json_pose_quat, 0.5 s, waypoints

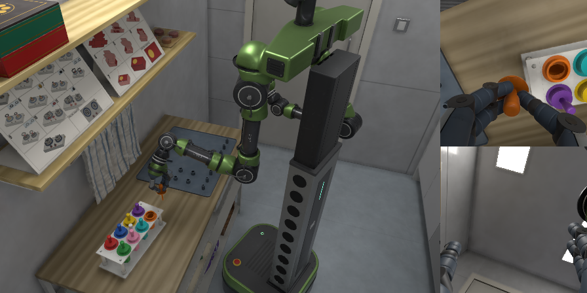R 303 -222 1351, 20 -1 98, -98 1 20, 126, tips 0 -75 146, 12 74 147, -12 74 147. L 379 439 971, -2 -1 -100, 7 100 -1, 3, tips 0 12 145, 12 -9 147, -12 -8 146. Base. Camera -518 1155 2122, 48 -61 -63, -78 -63 1
{"right": {"position": [0.303, -0.222, 1.351], "rotation": [0.707, 0.071, 0.067, 0.701], "gripper": 0.126, "thumb": [0.000, -0.075, 0.146], "index": [0.012, 0.074, 0.147], "middle": [-0.012, 0.074, 0.147]}, "left": {"position": [0.379, 0.439, 0.971], "rotation": [0.008, -0.033, -0.999, 0.003], "gripper": 0.003, "thumb": [0.000, 0.012, 0.145], "index": [0.012, -0.009, 0.147], "middle": [-0.012, -0.008, 0.146]}, "base": [0.000, 0.000, 0.000]}

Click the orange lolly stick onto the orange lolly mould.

{"right": {"position": [0.304, -0.221, 1.352]}, "left": {"position": [0.367, 0.531, 0.979], "rotation": [0.011, 0.071, -0.997, -0.001], "gripper": 0.000, "thumb": [0.000, 0.009, 0.145], "index": [0.012, -0.007, 0.146]}}
